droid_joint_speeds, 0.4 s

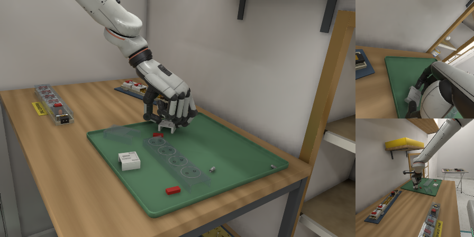R joints 2 14 119 -63 36 78, 615 -99 15, -1 0 -100, 69 -73 -1, 21, tips 24 37 155, 24 97 157, 9 62 105, -14 57 94, -30 55 84. Torso joints 404. Camera 207 -762 365, 51 77 -38, 85 -53 8

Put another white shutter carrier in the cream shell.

[0.00, -0.01, 0.00, 0.02, 0.01, -0.03, 0.96, 0.000, 0.003, -0.002, 0.000, -0.001, -0.001, 0.000, 0.000, -0.014, 0.000, 0.002, -0.011, 0.001, 0.003, -0.010, 0.000]
